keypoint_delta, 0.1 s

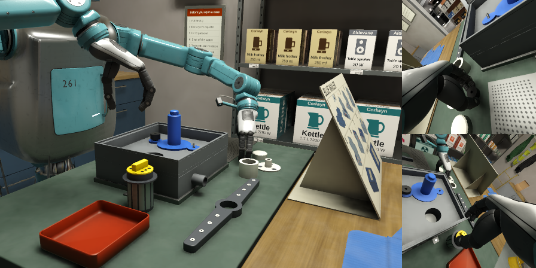R -155 133 722, 0 100 0, 100 0 4, 49, tips 15 15 125, 24 79 125, 6 79 125. L 136 326 964, 0 100 0, -4 0 100, 25, tips 15 -26 124, 24 -66 126, 6 -66 126. Base. Camera 348, 1 26 96, 100 -3 0

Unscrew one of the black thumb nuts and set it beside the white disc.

R500500500504500500495500500t500500500i500500500m500500500 L500493500500500511500500489t500506500i500493500m500492500 B500500500
